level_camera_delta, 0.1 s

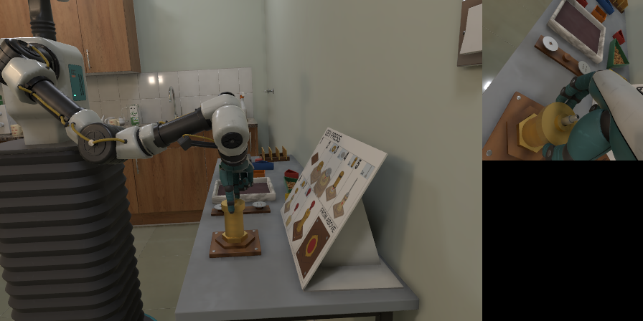R -36 269 765, 0 100 0, 5 0 100, 54, tips 15 11 124, 24 80 125, 6 80 126, -10 40 66, -21 39 59. Base. Camera 383, -1 21 98, 100 5 0

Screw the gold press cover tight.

R500501500500507500483t501518498i499492499m500492498r500500498l500500498 B500500500
